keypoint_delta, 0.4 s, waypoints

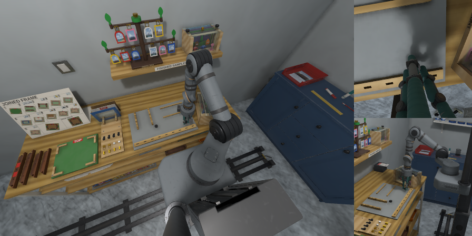R 71 818 488, -1 100 1, 60 0 80, 24. Camera 864, 0 84 54, 100 0 0

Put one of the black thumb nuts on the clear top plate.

R506396508517499519486499481
